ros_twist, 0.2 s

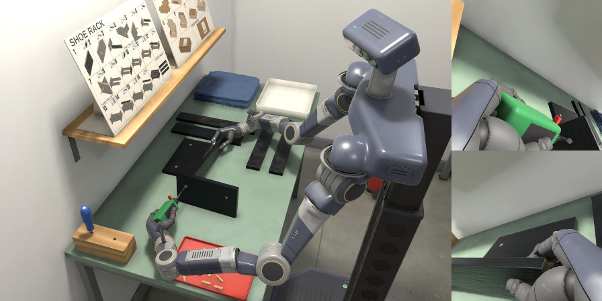R 582 -279 37, 7 92 -38, 99 -2 12, 8, tips 28 37 122, 19 60 124, 8 59 126, -12 57 122, -24 56 109. L 601 189 100, -5 -99 -13, -98 3 19, 32, tips 29 -24 123, 18 -74 125, 4 -69 125, -13 -67 121, -28 -69 109. Base. Camera 130 1003 1093, 24 -75 -62, -95 -31 0

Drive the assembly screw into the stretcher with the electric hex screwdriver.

right_twist: {linear: {x: 0.000, y: 0.000, z: 0.000}, angular: {x: 0.00, y: 0.00, z: 0.00}}
right_gripper: {position: 0.000}
right_thumb: {thumb_x: 0.000, thumb_y: 0.000, thumb_z: 0.000}
right_index: {index_x: 0.000, index_y: 0.000, index_z: 0.000}
right_middle: {middle_x: 0.000, middle_y: 0.000, middle_z: 0.000}
right_ring: {ring_x: 0.000, ring_y: 0.000, ring_z: 0.000}
right_little: {little_x: 0.000, little_y: 0.000, little_z: 0.000}
left_twist: {linear: {x: 0.000, y: -0.014, z: -0.003}, angular: {x: 0.00, y: 0.00, z: 0.00}}
left_gripper: {position: 0.017}
left_thumb: {thumb_x: 0.000, thumb_y: 0.000, thumb_z: 0.000}
left_index: {index_x: 0.000, index_y: 0.000, index_z: 0.000}
left_middle: {middle_x: 0.000, middle_y: 0.000, middle_z: 0.000}
left_ring: {ring_x: 0.000, ring_y: 0.000, ring_z: 0.000}
left_little: {little_x: 0.000, little_y: 0.000, little_z: 0.000}
cmd_vel: {linear: {x: 0.000, y: 0.000}, angular: {z: 0.00}}
